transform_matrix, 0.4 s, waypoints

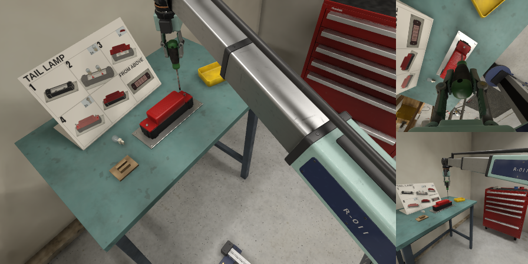R 859 -220 255, 0 0 -100, -83 -56 0, 32. Base. Camera 298 238 733, 46 -43 -78, -74 -67 -7
matrix: 0.557 -0.830 0.001 0.859 -0.830 -0.557 0.001 -0.220 0.000 -0.001 -1.000 0.255; gripper: 0.032
base: 0.000 0.000 0.000

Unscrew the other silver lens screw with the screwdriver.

matrix: -0.388 -0.922 0.003 0.861 -0.922 0.388 0.007 -0.185 -0.008 0.000 -1.000 0.265; gripper: 0.018
